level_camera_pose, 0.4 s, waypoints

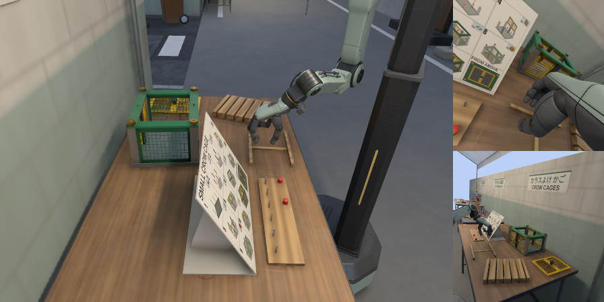R 159 622 1033, -1 100 1, -97 -1 25, 40, tips 20 26 149, 31 85 150, 8 86 150, -13 48 80. Base. Camera 737, 1 55 84, 100 -3 0
R540656508499600501403499525040t500500500i500500500m500500500r500500500 B500500500

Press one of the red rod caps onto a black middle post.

R553668478500600500400500490041t499500500
